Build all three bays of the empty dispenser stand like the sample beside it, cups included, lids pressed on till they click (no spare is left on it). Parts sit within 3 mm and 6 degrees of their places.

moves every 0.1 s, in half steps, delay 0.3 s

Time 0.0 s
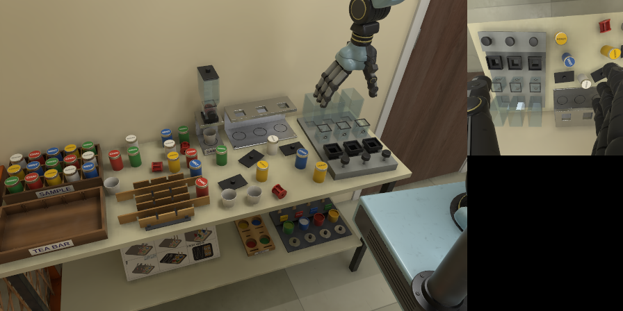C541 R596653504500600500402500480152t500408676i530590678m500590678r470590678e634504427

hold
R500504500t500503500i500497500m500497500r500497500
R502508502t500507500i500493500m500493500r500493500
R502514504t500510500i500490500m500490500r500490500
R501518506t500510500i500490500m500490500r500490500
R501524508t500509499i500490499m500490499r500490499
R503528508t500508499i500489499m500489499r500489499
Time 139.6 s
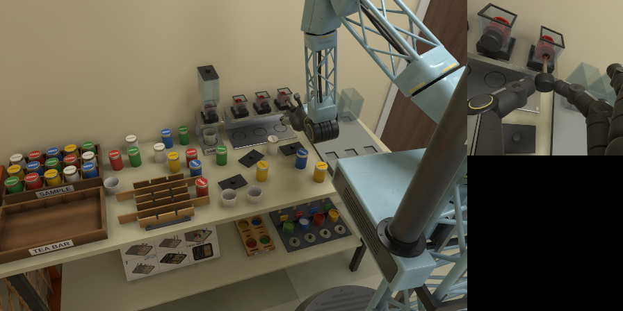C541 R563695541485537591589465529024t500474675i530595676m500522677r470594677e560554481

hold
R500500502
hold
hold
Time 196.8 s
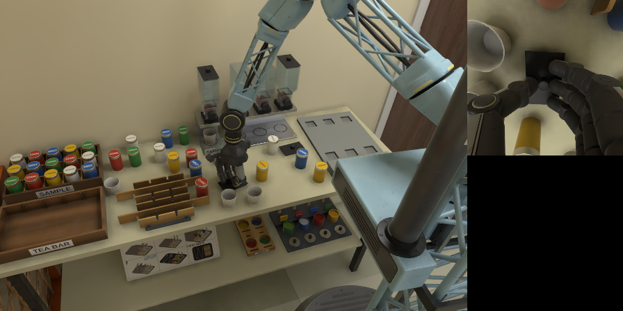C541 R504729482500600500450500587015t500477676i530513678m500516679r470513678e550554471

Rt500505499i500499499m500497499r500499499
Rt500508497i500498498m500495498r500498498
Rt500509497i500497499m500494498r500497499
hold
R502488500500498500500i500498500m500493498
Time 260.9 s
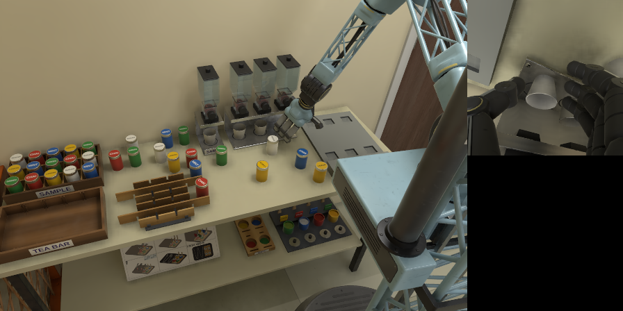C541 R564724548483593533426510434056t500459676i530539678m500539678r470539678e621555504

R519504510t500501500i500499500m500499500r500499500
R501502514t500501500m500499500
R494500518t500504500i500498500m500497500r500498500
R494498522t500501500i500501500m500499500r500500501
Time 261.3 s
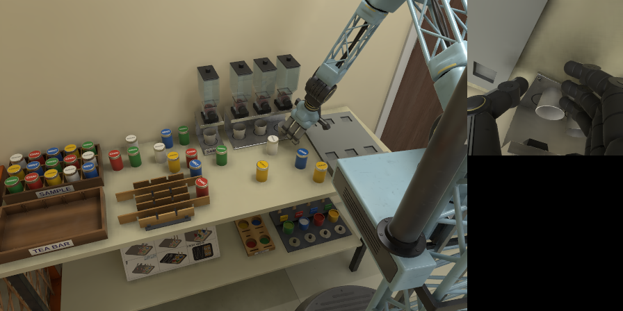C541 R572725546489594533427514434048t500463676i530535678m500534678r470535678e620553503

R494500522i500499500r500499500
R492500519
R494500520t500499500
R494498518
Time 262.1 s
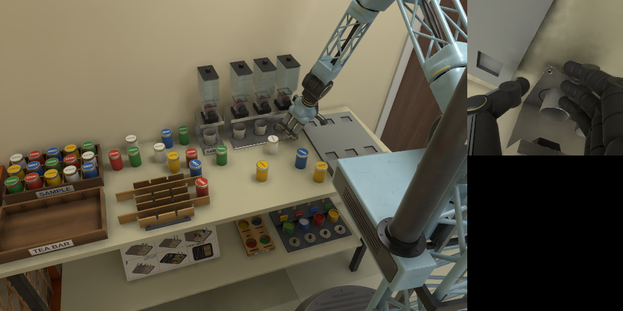C541 R570725554489594533427515434045t500465676i530534678m500533678r470534678e612553502

hold
hold
R502500500
hold
R502500500
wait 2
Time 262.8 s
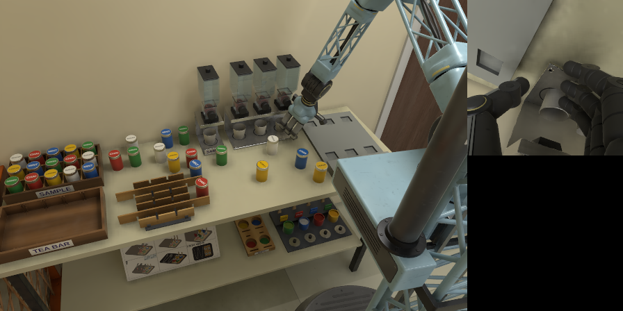C541 R570725554489594533427515434045t500465676i530534678m500533678r470534678e611553502

R496500498498500500500
R492500495498500498500
R486498495
R488498497
R494500503
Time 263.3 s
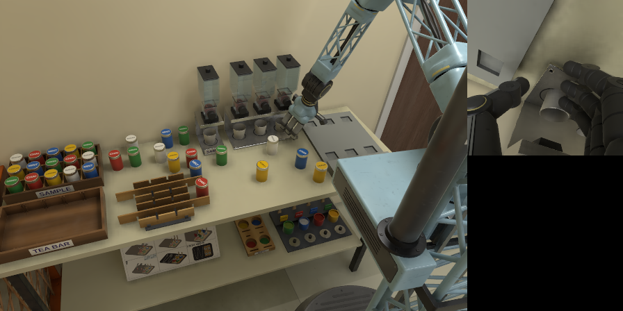C541 R570725554490594532427515434045t500465676i530534678m500533678r470534678e610553502

R497500506
R499500508
R501500510
R499500510
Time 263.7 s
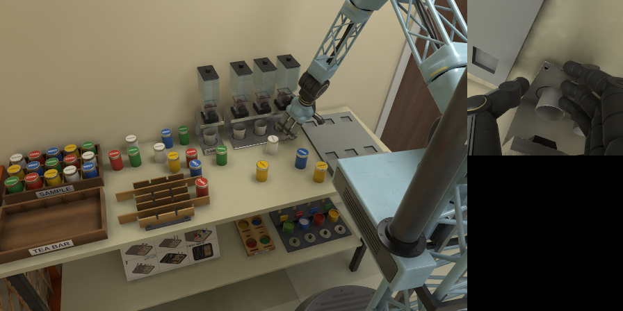C541 R568725554490594532427515434045t500465676i530534678m500533678r470534678e606552501

R499500510
hold
hold
hold
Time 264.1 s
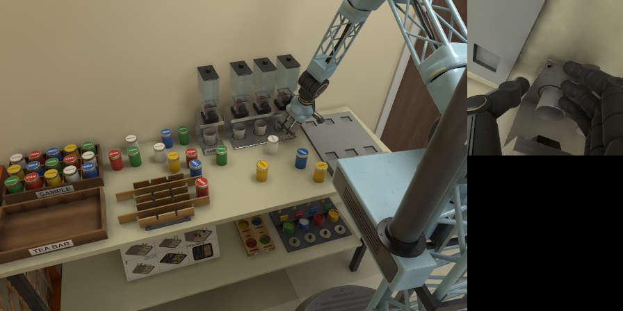C541 R568725556490594532427515434045t500465676i530534678m500533678r470534678e605553500

R494500497
R488500497
R484500499
R486500501
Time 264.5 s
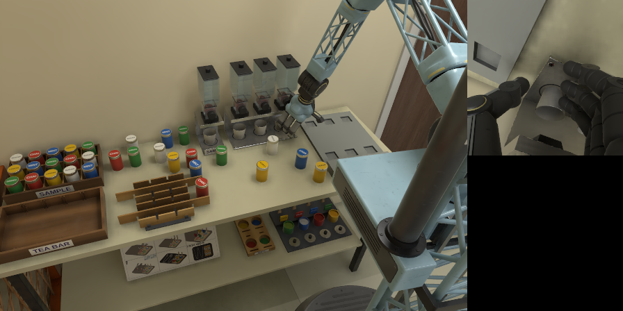C541 R568725557490594532427515434045t500465676i530534678m500533678r470534678e604553500

R492500503
R499500506
hold
hold
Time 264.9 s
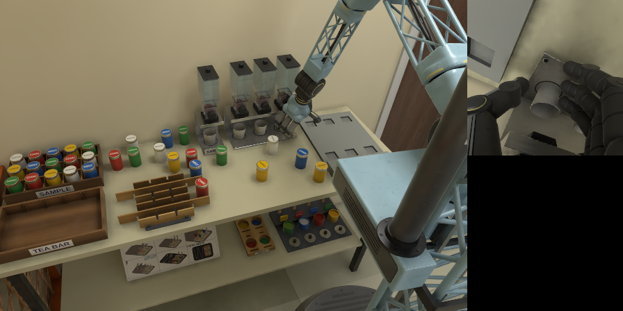C541 R565725556490594532427515433045t500465676i530534678m500533678r470534678e601553500

R500498502
hold
hold
R499498484
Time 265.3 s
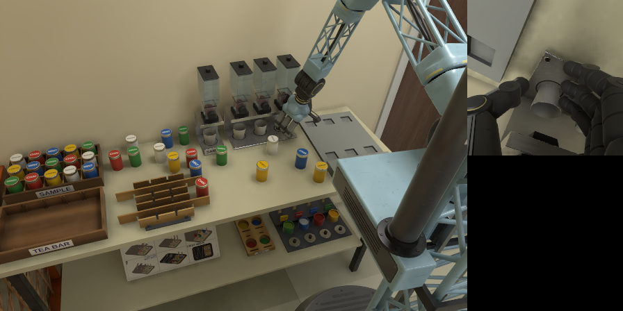C541 R565725557490594532427515434045t500465676i530534678m500533678r470534678e600553499

R499494470
R507484466
R513476469
R519470467
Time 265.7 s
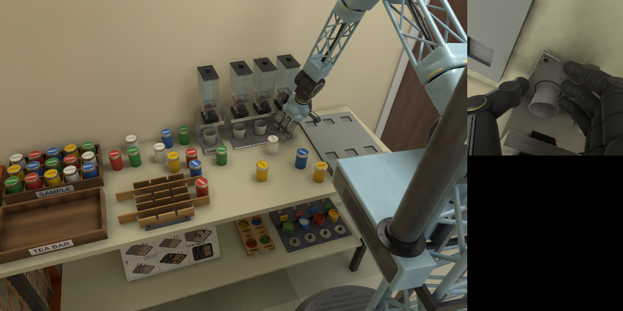C541 R565725555490594532427515433045t500465676i530534678m500533678r470534678e601552499

R521464464t500498500i500502500m500502500r500502500
R517454467500502502500t500494500i500505500m500506500r500505500
R511450471500506504500t500491500i500509500m500509500r500509500
R495448467500512504500t500489500i500511500m500511500r500511500e501452466
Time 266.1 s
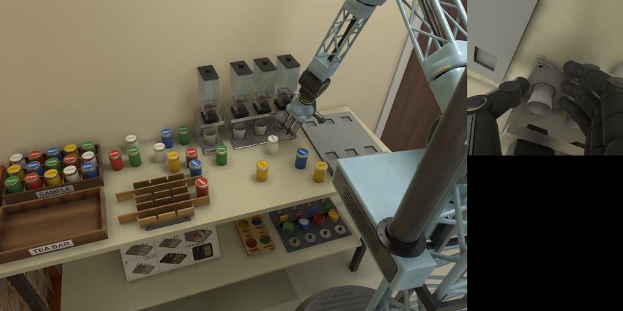C541 R567719548490594532427515434045t500465676i530534678m500533678r470534678e608548498

R479450458499518506500t500488500i500512500m500511500r500512500e489452463
R464448447499520508500t500488500i500512500m500512500r500512500e489452461
R459446438499520508500t500487500i500512500m500512500r500512500e491454459
R455444434499520508500t500489500i500510500m500510500r500510500e490454457
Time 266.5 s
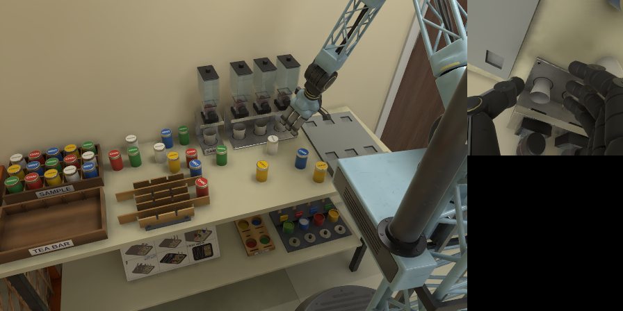C541 R568709541490594533422513438063t500456676i530543678m500543678r470543678e613538493

R454446432499522508500
R453448434497522508500
R457450434497520510500
R461454438499518508500
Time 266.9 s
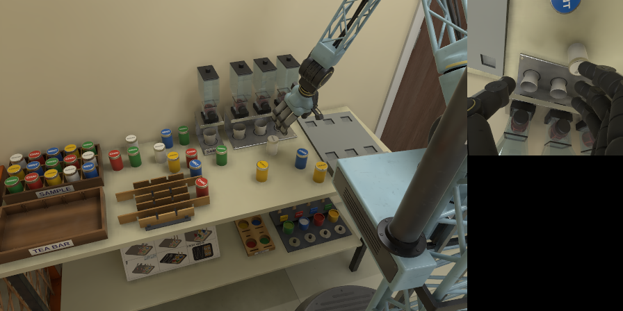C541 R559697528489593535413508451090t500443676i530556678m500556678r470556678e611528484

R464460447499516506500
R473470462497512506500
R482480474498508504500
R493490487
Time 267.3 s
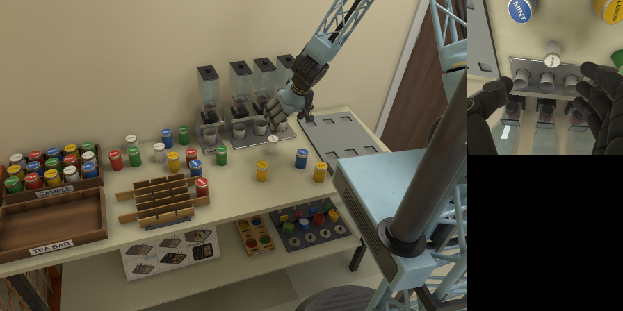C541 R550687515489593536407502464093t500440676i530558678m500557678r470558678e608520475

R496498496
R498502500500500500500
hold
hold
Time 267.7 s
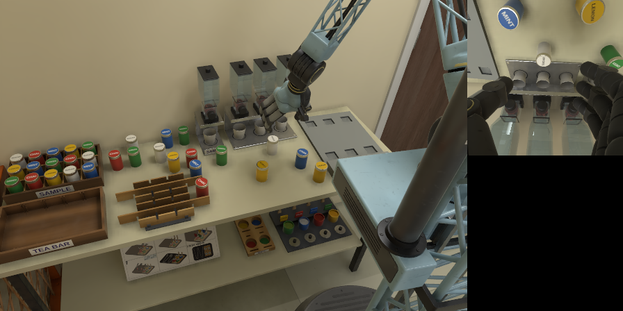C541 R547683510489593536405500469094t500440676i530558678m500557678r470558678e607516470

hold
hold
hold
hold
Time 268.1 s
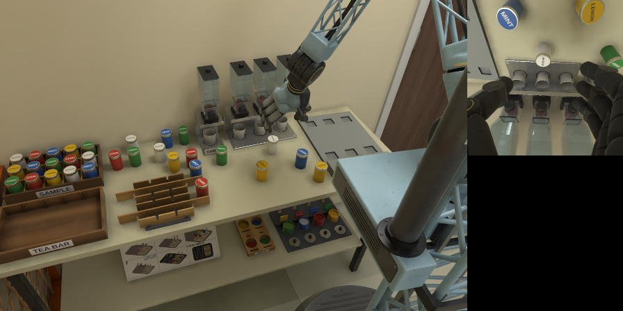C541 R547683510489593536405500469094t500440676i530558678m500557678r470558678e606516470

hold
hold
hold
hold
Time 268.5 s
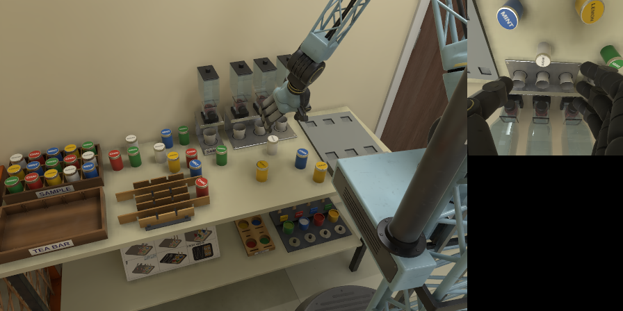C541 R547683510489593536405500469094t500440676i530558678m500557678r470558678e607516470

hold
hold
hold
hold
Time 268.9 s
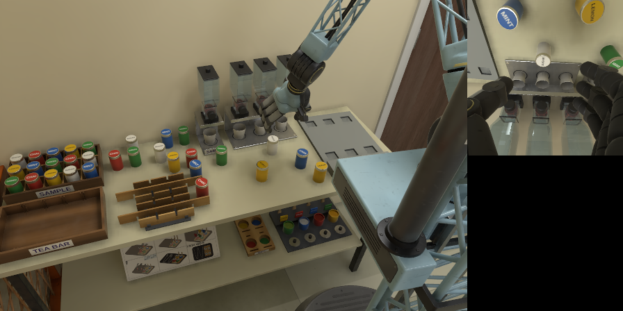C541 R547683510489593536405500469094t500440676i530558678m500557678r470558678e607516470

done
